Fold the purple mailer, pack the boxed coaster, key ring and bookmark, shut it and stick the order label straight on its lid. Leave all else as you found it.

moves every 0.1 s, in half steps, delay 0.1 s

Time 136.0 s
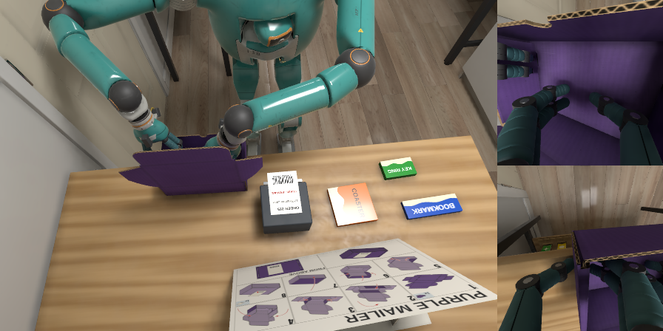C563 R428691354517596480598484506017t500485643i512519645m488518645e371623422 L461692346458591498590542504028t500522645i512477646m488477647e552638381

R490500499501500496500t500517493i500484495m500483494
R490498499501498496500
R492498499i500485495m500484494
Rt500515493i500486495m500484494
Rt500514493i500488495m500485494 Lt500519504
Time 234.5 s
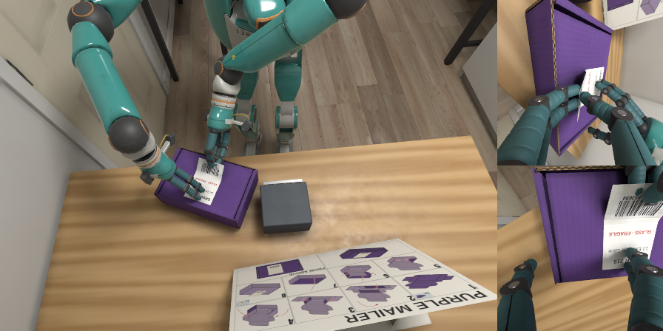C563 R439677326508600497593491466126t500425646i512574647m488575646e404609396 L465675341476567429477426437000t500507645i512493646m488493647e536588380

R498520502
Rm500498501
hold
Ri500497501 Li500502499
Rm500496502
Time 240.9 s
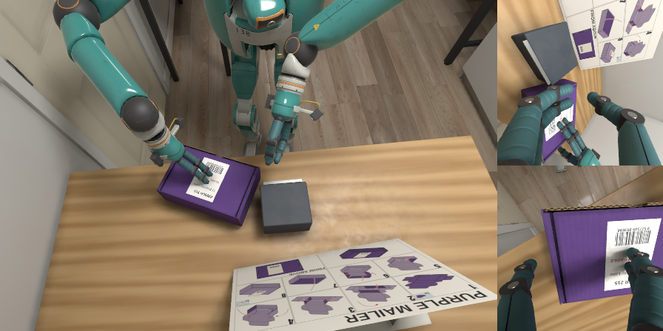C563 R443678338511599495593488464126t500425646i512576646m488576646e395609402 L503652331472561426479421443020t500519645i512482647m488482646e577570387

R504514499m500498501
R504502499
R504490499i500497501
R502480500m500498502
R505478509m500498501
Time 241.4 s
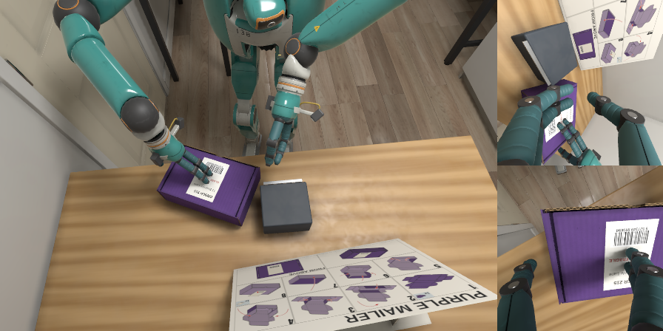C563 R444678338510599496593489464126t500425646i512574646m488575646e395608401 L504653331473561426479421442020t500519645i512482647m488482646e577570387

R512488527500500502500i500501500m500499500
R513500537i500501500
R515504540
R512510531m500501500
R506520515e498502502
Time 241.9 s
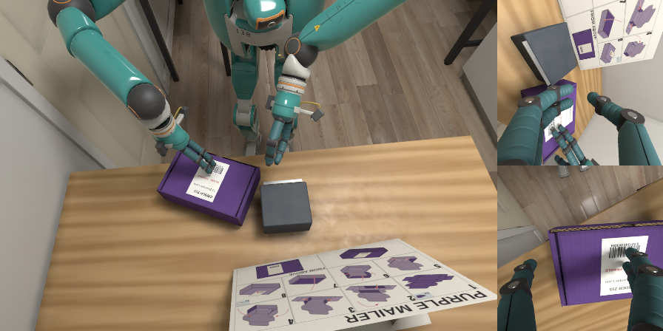C563 R447675345508600497593491464126t500425646i512574647m488573647e393606403 L503652331472561426479421442020t500519645i512482647m488482646e577570387

R501528504e502506498
R502528500
R500526500
R500524500
hold
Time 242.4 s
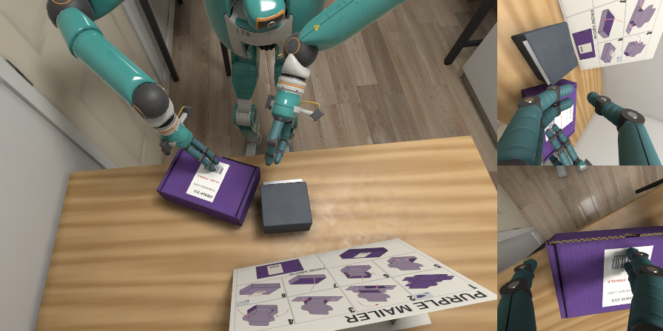C563 R447679347510599495593489465126t500425646i512575646m488575646e392607404 L503652331472561426479421443020t500519645i512482647m488482646e577570387

Rm500498501
hold
Ri500498501m500497501
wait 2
R500494500i500497501m500497502
R500468500
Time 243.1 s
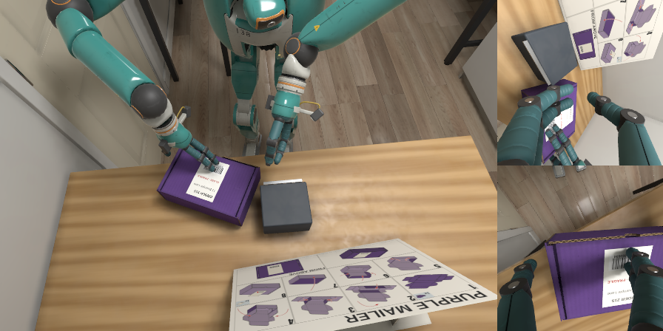C563 R447679347512599495593487465126t500425646i512575646m488575646e391608404 L503652331473561426479421442020t500519645i512482647m488482646e577570387

R499444492m500497502
R495430480500500502500i500501500m500499500
R487426461499500496500m500501499
R480420442497500492500e519468491
R481416434497500492500
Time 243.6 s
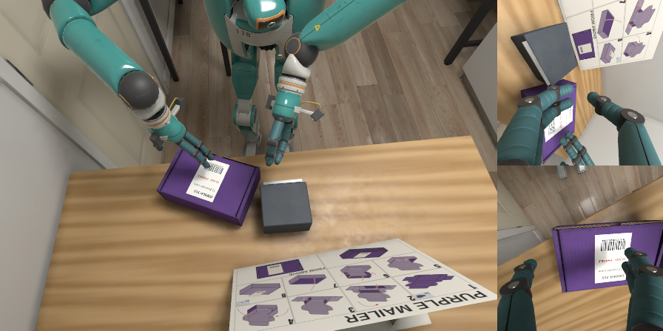C563 R446664343511599496593489465126t500425646i512574647m488572647e393602403 L504652331472561426479421443020t500519645i512482647m488482646e577570387

R482420438497500492500
R489456463
hold
hold
R498500500
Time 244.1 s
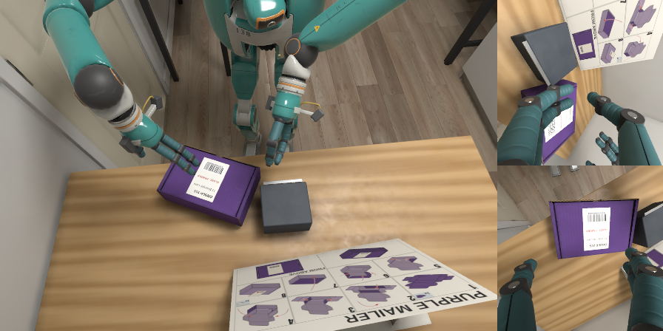C563 R443649331516599494592483465126t500425646i512574647m488574646e399596400 L504653331473561426479421442020t500519645i512482647m488482646e577570387

hold
hold
hold
hold
hold
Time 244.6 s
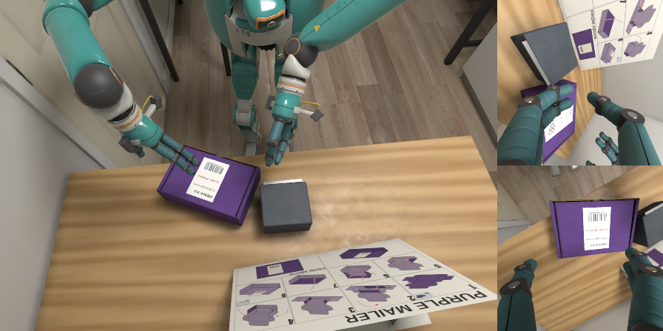C563 R443648331516599494592483465126t500425646i512574647m488574646e399596400 L504652331472561426479421442020t500519645i512482647m488482646e577570387

hold
hold
hold
hold
